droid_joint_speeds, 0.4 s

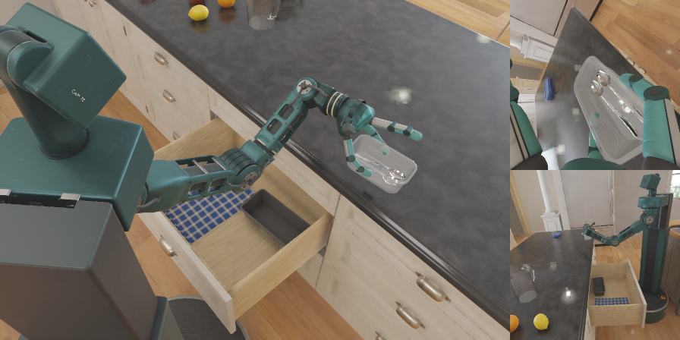R joints 43 52 71 -89 -80 -123, 333 -552 567, -47 -66 -58, 33 48 -81, 129, tips 0 -116 132, 45 26 156, -45 26 156. Torso joints 540. Camera -338 -303 1295, 64 6 -77, 9 -100 -1

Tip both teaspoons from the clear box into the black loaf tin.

[-0.28, -0.39, 0.90, -0.02, -0.53, -0.58, 0.23, 0.000, 0.000, 0.000, 0.000, 0.000, 0.000, 0.000, 0.000, 0.000, 0.000]
